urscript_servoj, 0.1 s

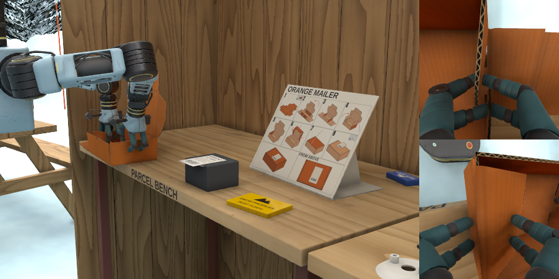R joints 101 28 -115 100 104 -49 -19, 461 -5 909, 4 36 -93, 9 93 36, 49, tips 19 -28 113, 19 37 119, -19 38 120, -19 -29 113. L joints 84 51 -96 99 84 -80 -47, 485 222 882, 0 0 -100, 9 100 0, 0, tips 19 -5 120, 19 -17 128, -19 -6 105, -19 7 105. Torso joints 695. Base. Camera -294 -1544 1289, 56 80 -20, 82 -58 0
servoj([1.7587, 0.4848, -1.9994, 1.7435, 1.8108, -0.8539, -0.3362]) # right
rq_move(143) # right
set_thumb([0.019, -0.028, 0.113]) # right
set_index([0.019, 0.037, 0.119]) # right
set_middle([-0.019, 0.038, 0.120]) # right
set_ring([-0.019, -0.029, 0.113]) # right
servoj([1.4609, 0.8815, -1.6734, 1.7208, 1.4718, -1.3910, -0.8140]) # left
rq_move(255) # left
set_thumb([0.019, -0.005, 0.120]) # left
set_index([0.019, -0.017, 0.128]) # left
set_middle([-0.019, -0.006, 0.105]) # left
set_ring([-0.019, 0.007, 0.105]) # left
set_torso([0.695])
set_base([0.000, 0.000, 0.0000])

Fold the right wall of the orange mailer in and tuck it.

servoj([1.7771, 0.3564, -2.0285, 1.6558, 1.8073, -0.9731, -0.2822]) # right
rq_move(155) # right
set_thumb([0.019, -0.023, 0.111]) # right
set_index([0.019, 0.036, 0.119]) # right
set_ring([-0.019, -0.020, 0.109]) # right
servoj([1.4598, 0.8748, -1.6762, 1.7134, 1.4702, -1.3943, -0.8124]) # left
set_thumb([0.019, -0.023, 0.100]) # left
set_index([0.019, 0.004, 0.119]) # left
set_middle([-0.019, 0.003, 0.098]) # left
set_ring([-0.019, -0.002, 0.099]) # left
